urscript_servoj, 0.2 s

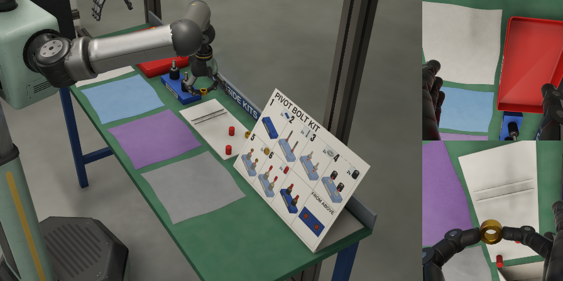R joints 109 45 -116 96 -75 11 160, 555 -291 136, 1 0 -100, 94 -34 1, 22, tips 0 -23 129, 23 81 144, 0 17 130, -23 78 145. L joints 121 36 -127 84 -76 27 -58, 597 301 221, -1 0 -100, 98 -20 -1, 126, tips 0 76 145, 23 -74 147, 0 -74 147, -23 -74 147. Torso joints 741. Base. Camera -494 -1448 1224, 52 56 -64, 73 -68 0
servoj([1.8977, 0.7813, -2.0308, 1.6782, -1.3125, 0.1970, 2.7874]) # right
rq_move(210) # right
set_thumb([0.000, -0.023, 0.129]) # right
set_index([0.023, 0.081, 0.144]) # right
set_middle([0.000, 0.017, 0.130]) # right
set_ring([-0.023, 0.078, 0.145]) # right
servoj([2.1195, 0.6301, -2.2141, 1.4709, -1.3207, 0.4657, -1.0173]) # left
rq_move(0) # left
set_thumb([0.000, 0.076, 0.145]) # left
set_index([0.023, -0.074, 0.147]) # left
set_middle([0.000, -0.074, 0.147]) # left
set_ring([-0.023, -0.074, 0.147]) # left
set_torso([0.741])
set_base([0.000, 0.000, 0.0000])

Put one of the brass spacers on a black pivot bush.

servoj([1.9391, 0.6912, -2.0702, 1.6500, -1.2869, 0.2548, 2.7811]) # right
rq_move(240) # right
set_thumb([0.000, -0.019, 0.127]) # right
set_middle([0.000, 0.010, 0.127]) # right
set_ring([-0.023, 0.077, 0.145]) # right
servoj([2.1178, 0.6304, -2.2143, 1.4708, -1.3190, 0.4644, -1.0170]) # left
set_torso([0.742])
set_base([0.000, 0.000, -0.0001])
